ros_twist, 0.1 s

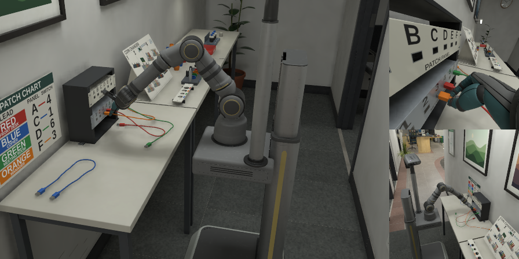R 587 -27 98, 64 -1 -77, -1 -100 0, 0, tips 9 36 104, 13 51 105, 6 37 54. Base. Camera -102 1437 797, 19 -88 -44, -98 -22 2

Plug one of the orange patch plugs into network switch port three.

twist: {linear: {x: 0.004, y: -0.008, z: -0.004}, angular: {x: 0.00, y: 0.00, z: 0.00}}
gripper: {position: 0.001}
thumb: {thumb_x: 0.000, thumb_y: 0.000, thumb_z: 0.000}
index: {index_x: 0.000, index_y: 0.000, index_z: 0.000}
middle: {middle_x: 0.000, middle_y: 0.000, middle_z: 0.000}
cmd_vel: {linear: {x: 0.000, y: 0.000}, angular: {z: 0.00}}
